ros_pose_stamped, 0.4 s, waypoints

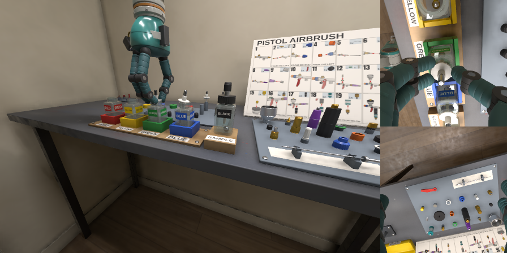R 352 -119 260, 0 0 -100, 0 100 0, 126, tips 0 -75 146, 12 74 147, -12 74 147. L 379 293 85, -1 0 -100, 100 4 -1, 18, tips 0 17 146, 12 -17 146, -12 -18 146. Base. Head 34 20. Camera 169 52 122, 77 53 -35, 56 -83 0
right_pose: {position: {x: 0.3522, y: -0.1189, z: 0.2596}, orientation: {x: 0.000, y: -1.000, z: 0.000, w: 0.000}}
right_gripper: {position: 0.1261}
right_thumb: {thumb_x: 0.0000, thumb_y: -0.0749, thumb_z: 0.1456}
right_index: {index_x: 0.0115, index_y: 0.0736, index_z: 0.1467}
right_middle: {middle_x: -0.0115, middle_y: 0.0736, middle_z: 0.1467}
left_pose: {position: {x: 0.3788, y: 0.2929, z: 0.0849}, orientation: {x: -0.692, y: -0.721, z: 0.003, w: 0.003}}
left_gripper: {position: 0.0182}
left_thumb: {thumb_x: 0.0000, thumb_y: 0.0174, thumb_z: 0.1456}
left_index: {index_x: 0.0115, index_y: -0.0175, index_z: 0.1463}
left_middle: {middle_x: -0.0115, middle_y: -0.0183, middle_z: 0.1462}
base: {forward: 0.0000, left: 0.0000, turn_left: 0.000}
head: {pan: 0.599, tilt: 0.353}

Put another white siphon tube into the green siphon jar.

right_pose: {position: {x: 0.3523, y: -0.1189, z: 0.2595}, orientation: {x: 0.000, y: -1.000, z: 0.000, w: 0.000}}
left_pose: {position: {x: 0.3787, y: 0.2929, z: 0.0860}, orientation: {x: -0.693, y: -0.721, z: 0.003, w: 0.003}}
left_gripper: {position: 0.0190}
left_thumb: {thumb_x: 0.0000, thumb_y: 0.0185, thumb_z: 0.1456}
left_index: {index_x: 0.0115, index_y: -0.0184, index_z: 0.1463}
left_middle: {middle_x: -0.0115, middle_y: -0.0193, middle_z: 0.1462}
base: {forward: -0.0002, left: -0.0001, turn_left: 0.000}
